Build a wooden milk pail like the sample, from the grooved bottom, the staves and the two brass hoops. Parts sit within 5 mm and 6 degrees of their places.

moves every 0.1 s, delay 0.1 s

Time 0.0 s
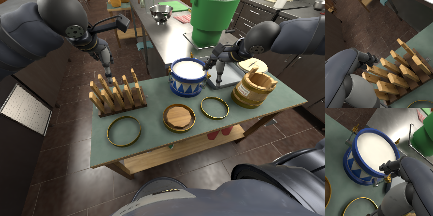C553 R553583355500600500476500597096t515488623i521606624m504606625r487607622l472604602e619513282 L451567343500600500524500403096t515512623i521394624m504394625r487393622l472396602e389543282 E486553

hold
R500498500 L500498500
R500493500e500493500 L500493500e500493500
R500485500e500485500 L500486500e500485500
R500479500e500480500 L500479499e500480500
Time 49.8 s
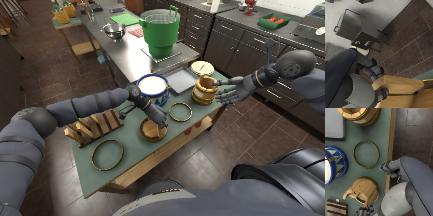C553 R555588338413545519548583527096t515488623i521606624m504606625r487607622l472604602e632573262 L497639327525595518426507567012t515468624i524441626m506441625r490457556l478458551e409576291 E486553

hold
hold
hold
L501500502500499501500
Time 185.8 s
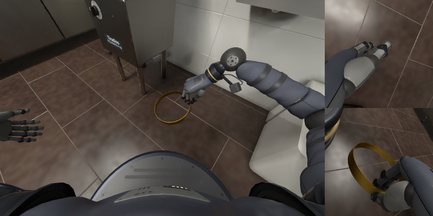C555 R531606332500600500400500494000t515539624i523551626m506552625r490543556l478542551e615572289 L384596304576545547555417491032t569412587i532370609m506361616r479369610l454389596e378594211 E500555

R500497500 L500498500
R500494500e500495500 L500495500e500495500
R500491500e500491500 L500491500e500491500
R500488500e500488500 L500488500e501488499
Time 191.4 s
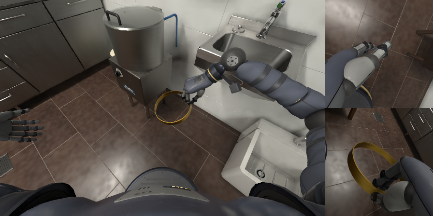C555 R531606332500600500400500494000t515539624i524550625m506551624r490543556l478542551e615572289 L384596305576545547555417491032t569412587i532370609m506361616r479369610l454389596e378594211 E500555

R500497500t505528488i494481490m499480486 L501498500
R500494500e500495500 L501495500e500495500
R500491500e500491499 L500491500e500491500
R500488499e500488499 L500488500e500488500
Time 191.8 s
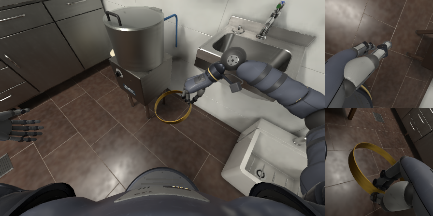C555 R531605332500600500400500494000t515538625i523551625m506551624r490543556l478542551e615572289 L385596305576545547555417491032t569412587i532370609m506361616r479369610l454389596e378594211 E500555

R500485499e500485499 L500486500e500485500
R501481500e500482500 L500482500e500482499
R501478500e500480500 L500479499e500480500
R500476500e500478500 L500476499e499479501
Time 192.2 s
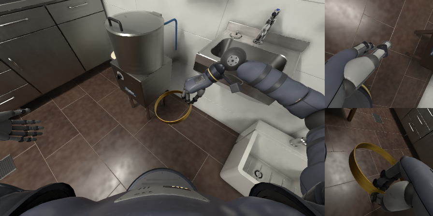C555 R531605332500600500400500494000t515538625i523550625m506551624r490543556l478542551e615572288 L385596305576545547555417491032t569412587i532370609m506361616r479369610l454389596e378594211 E500555

R500474500e500477501 L500474500e498477502
R500475500e500478501 L500476500e499478501
R500478499e500479500 L500479500e500479500
R500479499e500479500 L500479500e500479500
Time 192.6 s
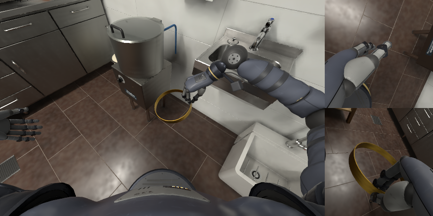C555 R531604332500600500400500494000t515538625i523551625m506551624r490543556l478542551e615572289 L385595305576545547555417491032t569412587i532370609m506361616r479369610l454389596e378593212 E500555

R500479500e500479500 L500479500e500479500
R500478500e500479500 L500478500e500479500
R500478500e500479500 L500478500e500479500
R500479500e500479500 L500480499e500479500
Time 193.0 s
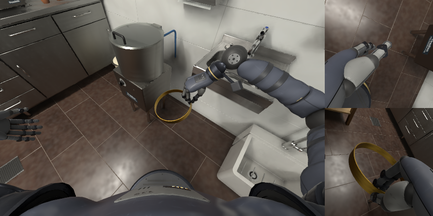C555 R531604332500600500400500494000t515538625i523551625m506551624r490543556l478542551e616572289 L385595305576545547555417491032t569412587i532370609m506361616r479369610l454389596e377593212 E500555

R500480500e500480500 L500481499e501480499
R500478500e500480500 L500479500e500480500
R500478499e500480500 L500479500e500480501
R500479499e500480500 L500480500e500480500
